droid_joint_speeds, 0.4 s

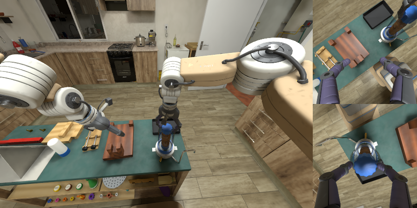R joints 109 0 -114 76 -72 24 103, 430 -93 219, 0 0 -100, 46 89 0, 59, tips 0 -38 146, 0 38 146. L joints 133 25 -126 125 -44 1 -118, 397 148 278, 32 -22 -92, -57 -82 0, 74, tips 0 46 146, 0 -45 147. Torso joints 531. Base. Camera 105 -7 651, 77 -7 -64, -9 -100 0

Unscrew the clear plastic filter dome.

[0.00, -0.02, -0.01, -0.01, 0.01, 0.01, -0.06, 0.73, 0.000, 0.013, 0.000, 0.000, -0.012, 0.000, 0.00, 0.00, 0.00, 0.00, 0.00, 0.00, 0.00, 0.41, 0.000, 0.000, 0.000, 0.000, 0.000, 0.000, 0.000, 0.000, 0.000, 0.000]
